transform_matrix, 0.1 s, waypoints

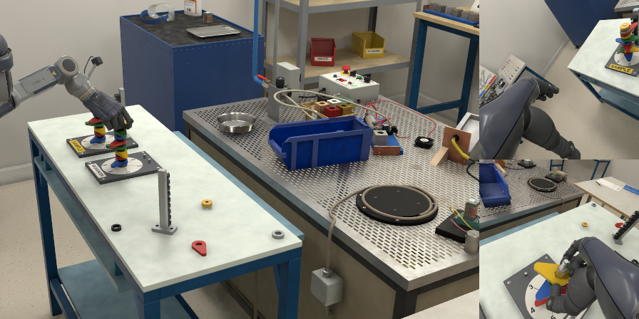R 545 -434 137, 33 -23 -91, -57 -82 0, 20, tips 17 23 107, 17 70 108, 6 45 66, -10 41 59, -22 41 53. L 491 -49 342, 0 0 -100, -100 0 0, 96, tips 15 12 123, 21 -106 124, 4 -106 125, -13 -107 122, -28 -104 102. Base. Camera -1335 -691 886, 91 -5 -41, -5 -100 2
right matrix: 0.750 -0.571 0.334 0.545 -0.524 -0.821 -0.228 -0.434 0.404 -0.004 -0.915 0.137; gripper: 0.020; thumb: 0.017 0.023 0.107; index: 0.017 0.070 0.108; middle: 0.006 0.045 0.066; ring: -0.010 0.041 0.059; little: -0.022 0.041 0.053
left matrix: 0.001 -1.000 -0.003 0.491 -1.000 -0.001 0.001 -0.049 -0.001 0.003 -1.000 0.342; gripper: 0.096; thumb: 0.015 0.012 0.123; index: 0.021 -0.106 0.124; middle: 0.004 -0.106 0.125; ring: -0.013 -0.107 0.122; little: -0.028 -0.104 0.102
base: 0.000 0.000 0.000

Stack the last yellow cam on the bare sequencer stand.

right matrix: 0.750 -0.572 0.333 0.524 -0.524 -0.821 -0.228 -0.425 0.404 -0.004 -0.915 0.144; gripper: 0.029; thumb: 0.016 0.017 0.107; index: 0.016 0.077 0.107; middle: 0.006 0.044 0.069; ring: -0.010 0.040 0.061; little: -0.022 0.041 0.055
left matrix: 0.001 -1.000 -0.002 0.492 -1.000 -0.001 0.001 -0.050 -0.001 0.002 -1.000 0.342
